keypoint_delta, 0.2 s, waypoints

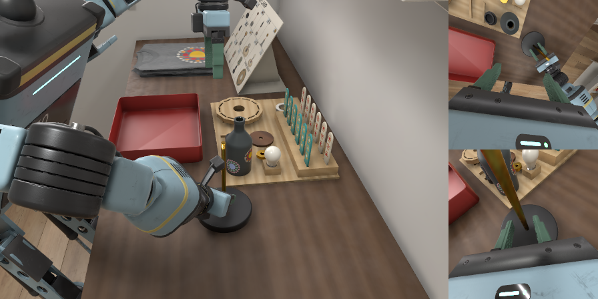R -9 637 651, 37 62 70, 88 0 -47, 40. L -26 361 770, -1 98 -20, 21 -19 -96, 88. Base. Camera 695, 0 61 79, 100 1 0

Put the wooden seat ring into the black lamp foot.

R492475472499500500500500500 L513528527515490488485503476 B500500500
